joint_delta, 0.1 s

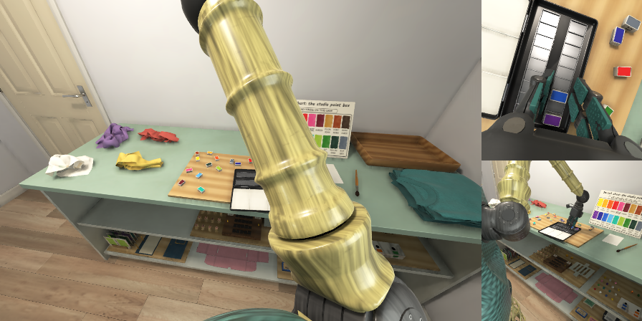R joints 136 3 -52 120 69 -57 33, 536 -554 49, 24 25 -94, 73 -68 0, 38. Torso joints 527. Base. Head -40 36. Camera 117 -57 571, 62 -52 -59, -64 -77 0

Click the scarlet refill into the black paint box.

R510491493491481486518500
